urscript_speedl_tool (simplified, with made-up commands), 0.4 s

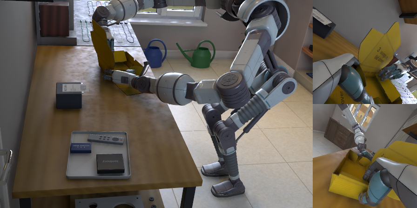R -190 816 2000, 7 96 -26, 26 -27 -93, 47, tips 21 24 153, 30 91 155, 6 91 155. L -113 828 1831, -15 24 96, 99 -4 16, 119, tips 23 12 153, 30 -129 154, 6 -131 155. Base. Camera 1633, 4 48 88, 100 -9 0

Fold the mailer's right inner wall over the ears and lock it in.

right: speedl(in_tool([0.000, 0.000, 0.000, 0.00, 0.00, 0.00]), a=5)
right: rq_move(164)
right: set_thumb([0.000, 0.000, 0.000])
right: set_index([0.000, 0.000, 0.000])
right: set_middle([0.000, 0.000, 0.000])
left: speedl(in_tool([-0.008, 0.006, -0.031, 0.00, 0.00, 0.00]), a=5)
left: rq_move(0)
left: set_thumb([-0.003, 0.004, -0.001])
left: set_index([0.000, 0.000, 0.000])
left: set_middle([0.000, 0.000, 0.000])
set_base([0.000, 0.000, 0.000])
